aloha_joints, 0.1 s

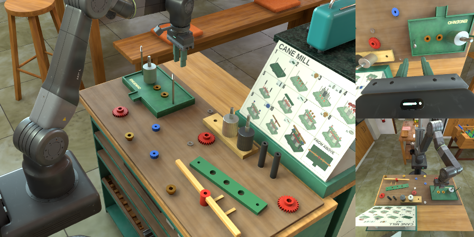R joints -20 41 60 0 79 20, 639 141 225, 0 0 -100, 0 100 0, 34. Torso joints 472. Base. Camera -90 -961 1019, 43 65 -63, 84 -54 1
[-0.347, 0.722, 1.044, 0.004, 1.372, 0.347, 0.31, 0.472, 0.000, 0.000, 0.000]

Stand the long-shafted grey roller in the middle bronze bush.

[-0.256, 0.715, 1.050, 0.000, 1.374, 0.257, 0.31, 0.472, 0.000, 0.000, 0.000]
